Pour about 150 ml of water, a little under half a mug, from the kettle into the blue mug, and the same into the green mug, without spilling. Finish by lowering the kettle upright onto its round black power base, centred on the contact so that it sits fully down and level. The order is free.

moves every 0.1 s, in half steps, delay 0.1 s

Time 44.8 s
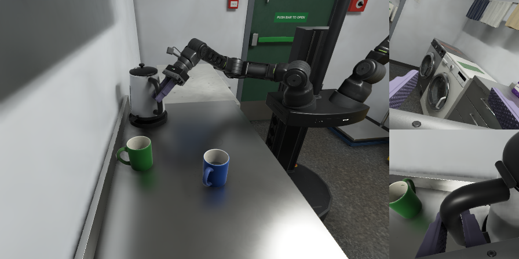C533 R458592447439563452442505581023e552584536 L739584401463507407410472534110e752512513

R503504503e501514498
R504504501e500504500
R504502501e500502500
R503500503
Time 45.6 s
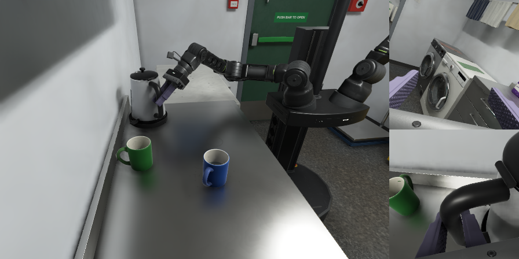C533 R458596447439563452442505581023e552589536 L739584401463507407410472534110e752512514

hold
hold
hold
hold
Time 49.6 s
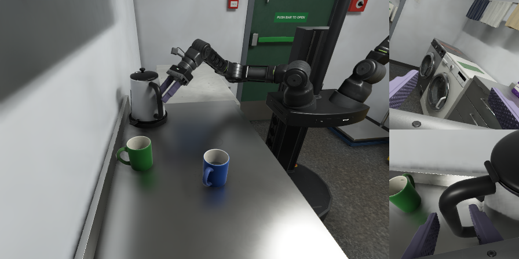C533 R463591451438562452442505581048e553592537 L739584401463507407410472534110e752512514

R561454488494500506500e505520504
R563460461492500512500e503516499
R557466451492500512500e501508498
R548474454493500510500
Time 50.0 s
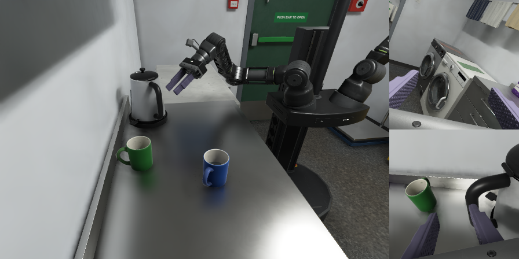C533 R476582446434555449441505581048e554596538 L740584401463507407410472534110e752512514

R536480467493500508500
R523486480494500505500e501494504
R513492492e501494504
R505496497e499498497
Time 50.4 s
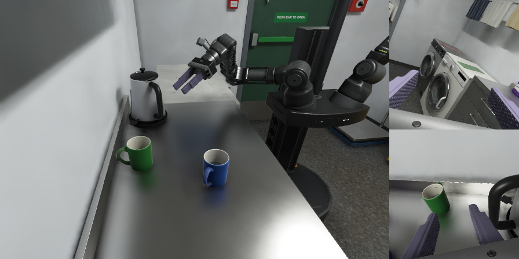C533 R483578440431550447442506581048e554596538 L740584401463507407410472534110e752512514

hold
hold
hold
hold
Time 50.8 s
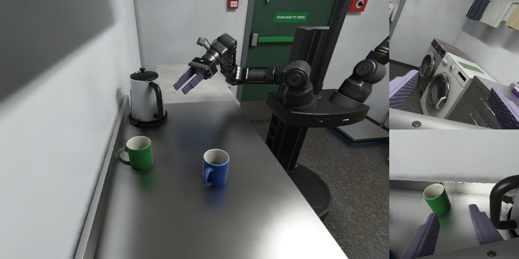C533 R483578439432550447441506581048e554596538 L740584401463507407410472534110e752512514

hold
R502500501
hold
hold
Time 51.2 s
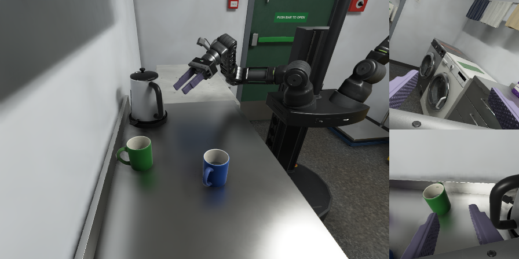C533 R483578439432550447441506581048e554596538 L740584401463507407410472534110e752512514

hold
hold
hold
hold
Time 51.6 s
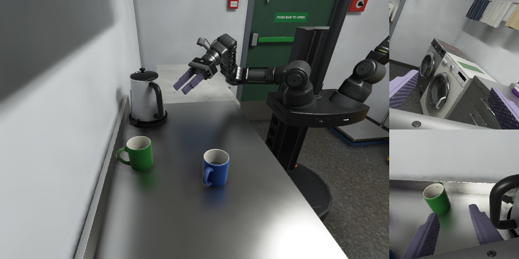C533 R483578439432550447441506581048e554596538 L740584401463507407410472534110e752512514

hold
hold
hold
hold
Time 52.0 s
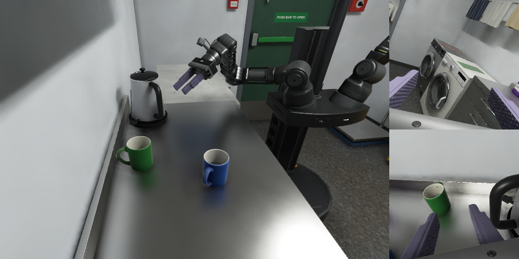C533 R483578439432550447441506581048e554596538 L740584401463507407410472534110e752512514

hold
hold
hold
hold
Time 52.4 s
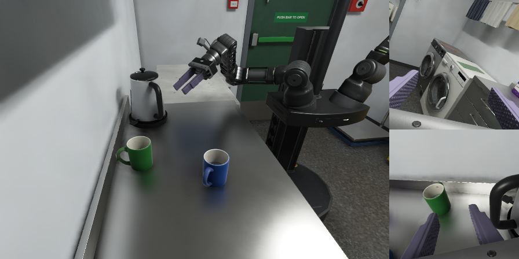C533 R483578439432550447441506581048e554596538 L740584401463507407410472534110e752512514

hold
